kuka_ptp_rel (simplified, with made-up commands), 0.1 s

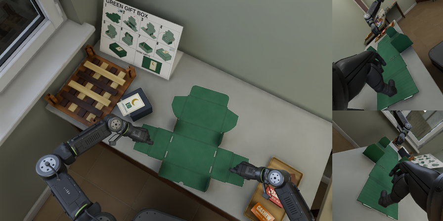R joints 70 69 -84 104 124 -54 -67, 451 -218 54, 2 18 -98, 10 98 18, 28, tips 13 11 91, 13 67 92, 5 37 63, -8 34 56, -18 33 50. L joints 66 68 -77 101 124 -58 -70, 459 224 55, 2 -18 -98, -6 98 -18, 29, tips 13 -11 90, 13 -68 91, 5 -37 62, -8 -34 56, -18 -33 50. Torso joints 610. Base. Camera 154 18 1316, 36 12 -93, 31 -95 0

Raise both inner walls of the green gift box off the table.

R: PTP_REL {A1 0.63, A2 -1.09, A3 -1.78, A4 -1.94, A5 0.25, A6 0.13, A7 -0.96}
L: PTP_REL {A1 -0.13, A2 -1.26, A3 -0.45, A4 -2.25, A5 -0.70, A6 -0.57, A7 -0.54}
L: GRIP(29.0)
SET_torso({t1 -1.2})
